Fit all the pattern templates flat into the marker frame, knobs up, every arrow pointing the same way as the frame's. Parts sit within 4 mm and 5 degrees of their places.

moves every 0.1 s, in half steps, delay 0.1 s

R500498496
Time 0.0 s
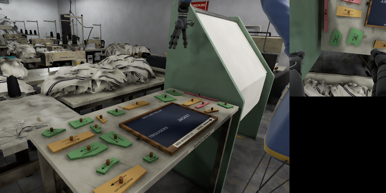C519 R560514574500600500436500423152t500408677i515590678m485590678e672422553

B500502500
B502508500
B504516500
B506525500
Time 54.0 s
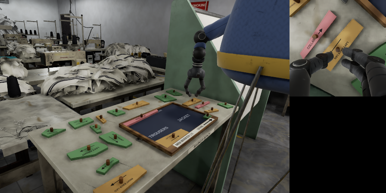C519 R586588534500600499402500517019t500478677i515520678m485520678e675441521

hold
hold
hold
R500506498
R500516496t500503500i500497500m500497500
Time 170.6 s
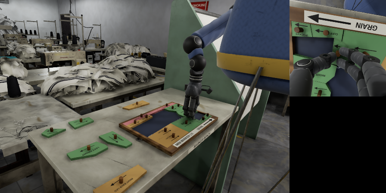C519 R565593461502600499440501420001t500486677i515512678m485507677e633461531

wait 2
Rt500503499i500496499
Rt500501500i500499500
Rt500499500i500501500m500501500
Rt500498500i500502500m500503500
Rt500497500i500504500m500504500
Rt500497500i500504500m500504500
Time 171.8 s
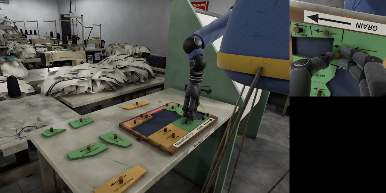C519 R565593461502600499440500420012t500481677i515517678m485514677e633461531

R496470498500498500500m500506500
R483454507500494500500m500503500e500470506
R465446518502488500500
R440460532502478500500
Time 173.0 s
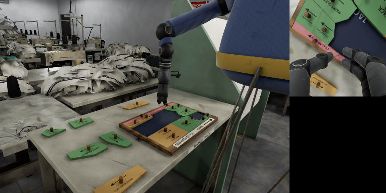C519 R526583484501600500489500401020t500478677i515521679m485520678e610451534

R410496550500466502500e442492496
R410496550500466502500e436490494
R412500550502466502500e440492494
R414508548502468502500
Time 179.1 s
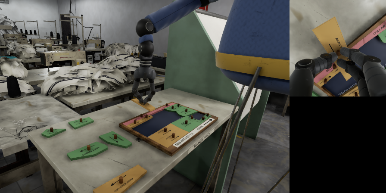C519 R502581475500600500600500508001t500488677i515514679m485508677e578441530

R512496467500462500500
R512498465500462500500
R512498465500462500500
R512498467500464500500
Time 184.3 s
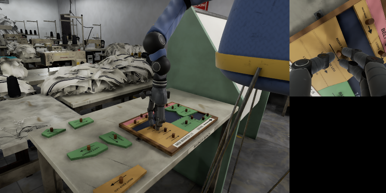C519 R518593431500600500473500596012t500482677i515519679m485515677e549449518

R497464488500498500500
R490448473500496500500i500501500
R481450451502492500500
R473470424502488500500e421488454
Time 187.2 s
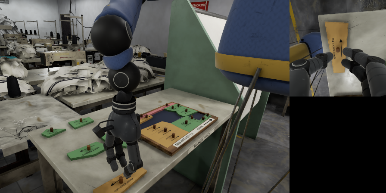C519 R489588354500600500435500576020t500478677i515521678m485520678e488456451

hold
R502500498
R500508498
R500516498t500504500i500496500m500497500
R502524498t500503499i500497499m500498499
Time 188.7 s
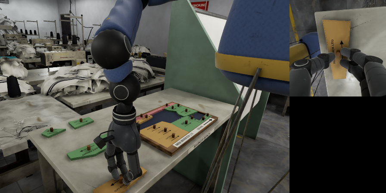C519 R489595354500600500435500576010t500483676i515516678m485516678e488461450

Rt500504500i500495500m500495500
Rt500501500i500499500m500495500
Rm500495500
Rt500503499i500497499m500499499
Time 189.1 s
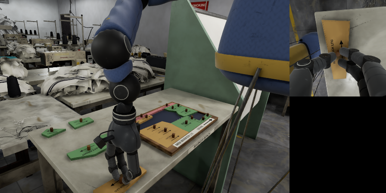C519 R489595354500600500435500576004t500485677i515513679m485510678e488461450

Rt500505498i500496498m500500499
hold
R500496498t500505498i500495498m500499499
R500490498m500499500
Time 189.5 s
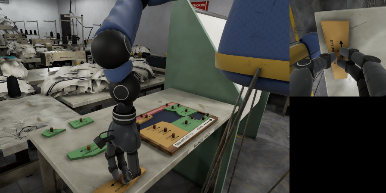C519 R489595354500600500435500576002t500486677i515513678m485508677e488461450

R502480498t500504499
R502466498
R500460498
R500462500
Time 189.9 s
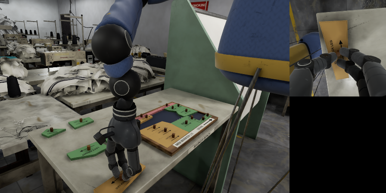C519 R489591354500600500435500576001t500487677i515513678m485508677e488459451

R500472498
hold
hold
hold
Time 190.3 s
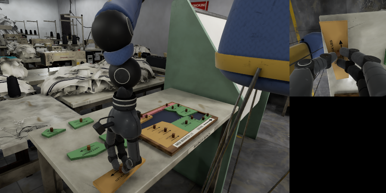C519 R489586354500600500435500576001t500487677i515513678m485508677e487454451

hold
R504484502500504500500
R503472508500510500500
R505472520500522500500
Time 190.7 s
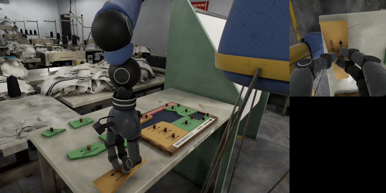C519 R489585354500600500436500577001t500487677i515513678m485508677e488454452

R508480529500532500500
R508490533500536500500
R508496535500538500500
R508498535502538500500
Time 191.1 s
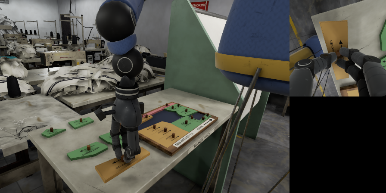C519 R490581360500600500454500589001t500487677i515513678m485508677e491452459

R508498535502538500500
R508498533500538500500
R508498535500538500500
R508498535500538500500
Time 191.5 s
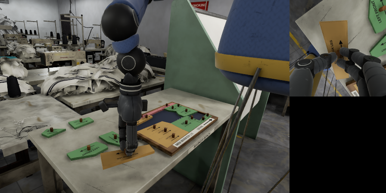C519 R492580368500600500481500598001t500487677i515513678m485508677e495453467

R508498535500538500500
R508498533502538500500
R506498532502538500500
R506498532500538500500
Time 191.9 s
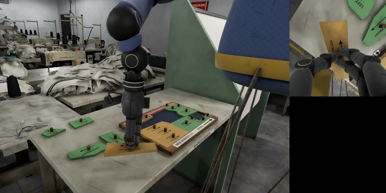C519 R494580376500600500510500600001t500487677i515513678m485508677e501455475

R508498535500538500500
R508498535500538500500
R506498532500538500500
R506498532502538500500
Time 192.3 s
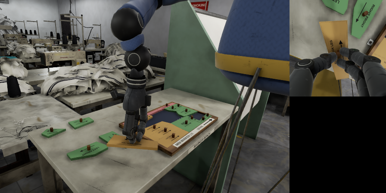C519 R495580384500600500538500593001t500487677i515513678m485508677e507456483

R508498533502538500500
R508498533500538500500
R508500535500538500500
R508500535500538500500e534498534
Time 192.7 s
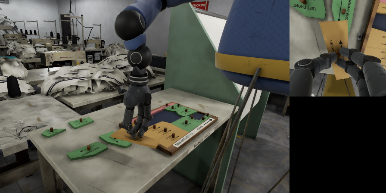C519 R496580391500600500563500578001t500487677i515513678m485508677e514456490

R508498533500538500500
R508496533500538500500
R508498535500538498500
R508498535502538498500
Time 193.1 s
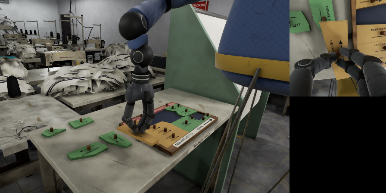C519 R498580399500600500582501557001t500487677i515513678m485508677e521456497

R508498535502538500500
R506498532500538500500
R506498532500538500500
R506498532500538500500
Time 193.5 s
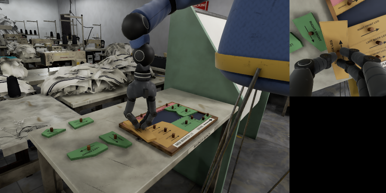C519 R500581407500600500595500531001t500487677i515513678m485508677e528457503

R508498533500538500500
R508498533502538500500
R508496533502538500500e536494527
R506498534500538500500e540494527
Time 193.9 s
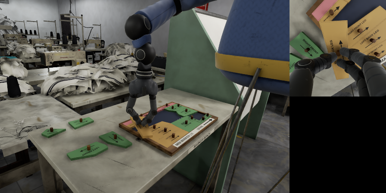C519 R501581415500600500600500503001t500487677i515513678m485508677e536457509

R506498534500538500500
R508498535500538500500
R508496533500538500500
R508498533502538500500
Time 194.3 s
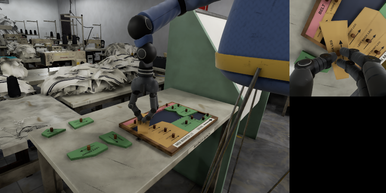C519 R503581423500600500597500474001t500487677i515513678m485508677e544457514

R508498533502538500500
R506496534500538500500
R506496534500538500500
R508498533500538500500e543496521
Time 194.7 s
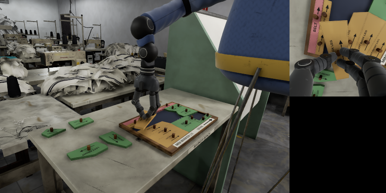C519 R504581431500600500585500448001t500487677i515513678m485508677e553457519

R508498533500538500500e541494519
R506500532502538500500e539498519
R506506530502536500500e539506517
R507522521500526500500e531514510
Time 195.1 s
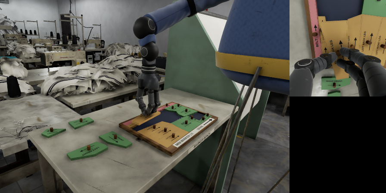C519 R506581439500600500567500426001t500487677i515513678m485508677e560456522

R503536510500514500500
R502534504
R500522498
R500508498
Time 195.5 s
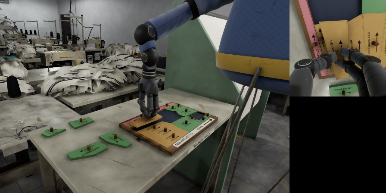C519 R506587442500600500557500418001t500487677i515513678m485508677e564460523

hold
hold
hold
R500500496500502500500
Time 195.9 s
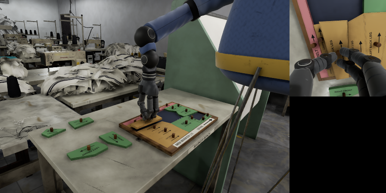C519 R506589442500600500557500418001t500487677i515513678m485508677e564461523

R500504496
R500504496
R500504496
R500506496
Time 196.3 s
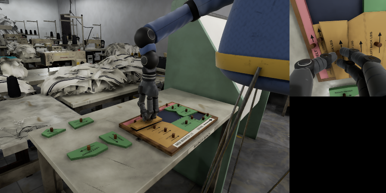C519 R506590442500600500556500417001t500487677i515513678m485508677e564462523

R500510496
R500510496
R498508498
R496504498
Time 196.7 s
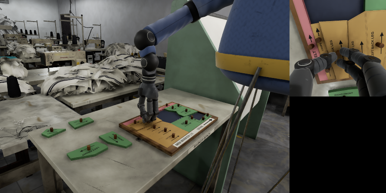C519 R507592442500600500556500417001t500487677i515513678m485508677e564464522

R496502498
hold
hold
hold
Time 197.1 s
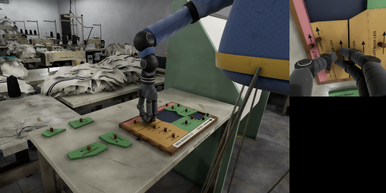C519 R506593442500600500556500417001t500487677i515513678m485508677e564464522

Rt500501499i500497499
Rt500500499i500499500
Rt500498500i500502500m500502500
Rt500497500i500503500m500503500
Rt500496500i500504500m500505500
Ri500504500
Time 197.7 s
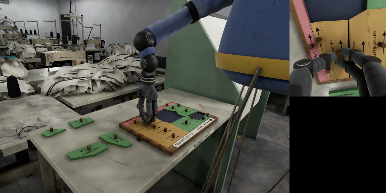C519 R506593442500600500556500417004t500485677i515515678m485509677e564464522

Ri500501500m500505501
Rm500505501
R500492496t500496500i500503500m500508501
R500482496
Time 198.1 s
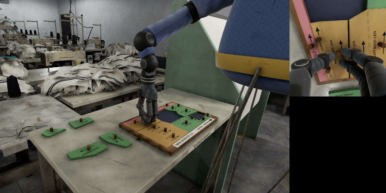C519 R506593442500600500556500417011t500482676i515517678m485514678e564464522

R495466492500502500500
R485448483500506500500
R468450466500512500500
R450470446500518498500e420468470
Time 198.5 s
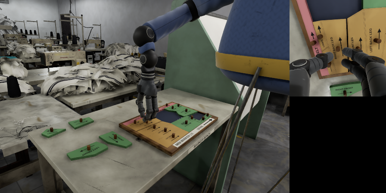C519 R504587441500600500554500416020t500478676i515521678m485520678e562461522

R436486433500522498500e393466452
R431492431502524500500e403486449
R433498429500524500500e419508448
R433500429500526500500
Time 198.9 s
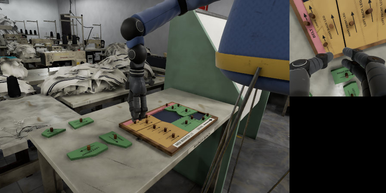C519 R492583428500600500541500409020t500478676i515521678m485521678e542456513

R435506431500526500500e428514445
R438516434500524500500e424494443
R450522446500518502500e437492450
R468518466500510502500
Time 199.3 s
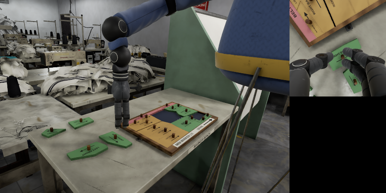C519 R478585414501600500523500403020t500478676i515521678m485521678e525457500

R487510483500506502500
R496502494
hold
hold
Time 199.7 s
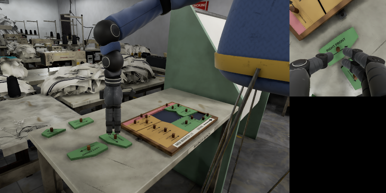C519 R473588410500600500517500401020t500478676i515521678m485521678e520458496

hold
hold
R500508496
R500518498t500504500i500496500m500496500
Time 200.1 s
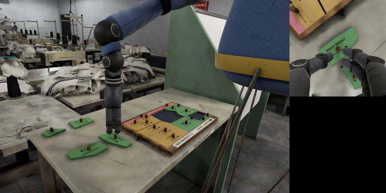C519 R473588409500600500517500402020t500478676i515521678m485521678e520458496

R500526498t500502499i500497499m500497499
R500526498t500503500i500497500m500497500
R500522496i500498499m500498499
R500516496t500503499i500497499m500497499
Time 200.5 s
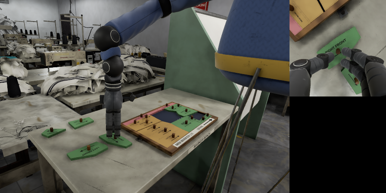C519 R473593410500600500517500402015t500481676i515518678m485518678e520462495

Rt500501500i500499500m500499500
R500500498
Rt500502501i500497501m500498501
Rt500504500i500496500m500496500
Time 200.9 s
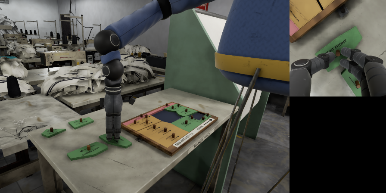C519 R473595409500600500517500402011t500482676i515516678m485516678e520464494

Rt500504500i500495500m500495500
Rt500505500i500494500m500495500
Rt500499500i500499500m500495500
Ri500500499m500495500
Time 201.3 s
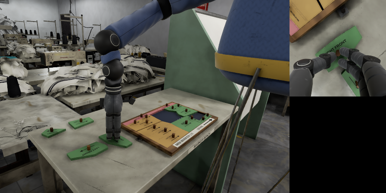C519 R473595409500600500517500402004t500486677i515513679m485511678e520464494

Rt500503498i500496498m500499499
Rt500506498i500495498m500499499
hold
R500492498
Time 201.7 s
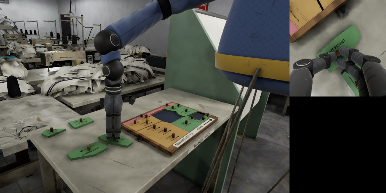C519 R473595409500600500517500402002t500486676i515513678m485508677e520464494

R500484498
R500472498
R500462498t500503499
R500460498
